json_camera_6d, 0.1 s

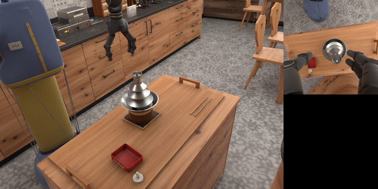R -106 -214 1135, 7 83 56, 78 -40 49, 105, tips 0 -68 177, 15 59 178, -15 59 178. Base. Camera 863, -8 -83 -55
{"arm": {"position": [-0.106, -0.214, 1.135], "rotation": [-0.623, -0.398, 0.674, 0.779, -0.398, 0.485], "gripper": 0.105, "thumb": [0.000, -0.068, 0.177], "index": [0.015, 0.059, 0.178], "middle": [-0.015, 0.059, 0.178]}, "base": [0.000, 0.000, 0.000]}

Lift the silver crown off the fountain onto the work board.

{"arm": {"position": [-0.066, -0.186, 1.136], "rotation": [-0.623, -0.388, 0.679, 0.778, -0.403, 0.483], "gripper": 0.088, "thumb": [0.000, -0.060, 0.177], "index": [0.015, 0.048, 0.178], "middle": [-0.015, 0.048, 0.178]}, "base": [0.000, 0.000, 0.000]}
